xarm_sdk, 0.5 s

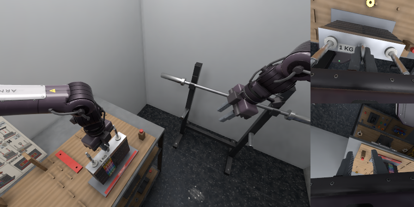R 469 -297 357, 21 32 -92, -97 19 -15, 37. L 434 185 231, 0 1 -100, 88 -48 0, 8. Base. Camera 138 -7 760, 71 -5 -70, -7 -100 0
right.set_servo_cartesian([469.0, -296.6, 357.1, -170.5, 20.5, -97.5])
right.set_gripper_position(283)
left.set_servo_cartesian([433.9, 184.6, 231.4, 179.9, -0.4, 61.1])
left.set_gripper_position(59)
base.move(0.0, 0.0, 0.0)

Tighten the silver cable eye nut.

right.set_servo_cartesian([468.7, -296.8, 356.9, -170.6, 20.5, -97.6])
left.set_servo_cartesian([433.0, 184.1, 230.9, 179.7, 0.0, 55.6])
left.set_gripper_position(345)
base.move(-0.1, 0.0, 0.0)
